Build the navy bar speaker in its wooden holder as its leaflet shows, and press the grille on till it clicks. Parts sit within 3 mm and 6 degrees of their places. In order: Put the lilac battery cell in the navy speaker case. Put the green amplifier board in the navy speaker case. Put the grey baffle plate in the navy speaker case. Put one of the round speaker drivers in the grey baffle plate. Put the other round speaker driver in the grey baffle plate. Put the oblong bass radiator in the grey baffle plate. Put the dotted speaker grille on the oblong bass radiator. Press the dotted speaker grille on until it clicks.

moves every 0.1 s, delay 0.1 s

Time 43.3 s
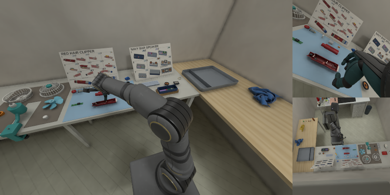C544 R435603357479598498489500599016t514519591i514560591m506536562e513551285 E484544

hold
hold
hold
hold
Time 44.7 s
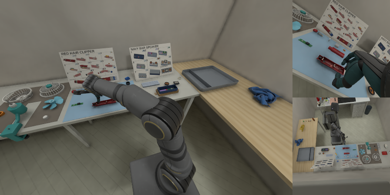C544 R429603354479598497486499599016t514519591i514560591m506536562e510552286 E484544

B500520500
B500528500
B500534500
B500540500
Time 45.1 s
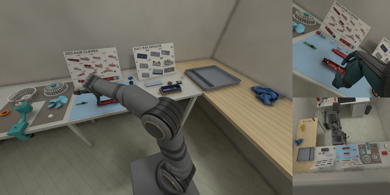C544 R425605354479598498486500599016t514519591i514560591m506536562e506554285 E484544

B500546500
B501552500
B501557500
R500500501 B501561500
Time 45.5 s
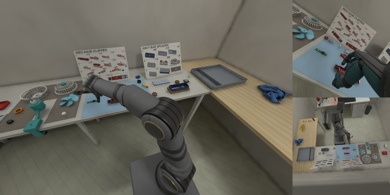C544 R425600357479598498487499599016t514519591i514560591m506536562e509549288 E484544

B500565500
B500568500
B500571500
B501573500
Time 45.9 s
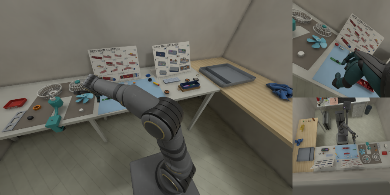C544 R425604356479598497486499599016t514519591i514560591m506536562e510553288 E484544

B501575499
B500575499
B500575500
B500574500
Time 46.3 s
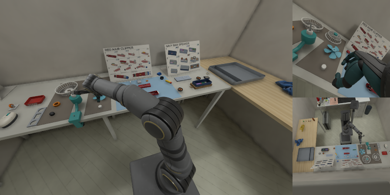C545 R426606354479598498487500599016t514519591i514560591m506536562e510555285 E484544

B501573500
B501570500
B500567500
B500564500
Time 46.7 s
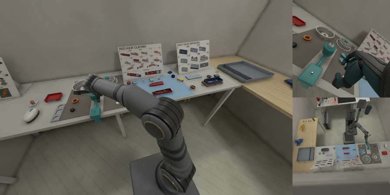C545 R426608356479598498489500599016t514519591i514560591m506536562e508557287 E484544

B500561500
B501556500
B501550500
B500544500
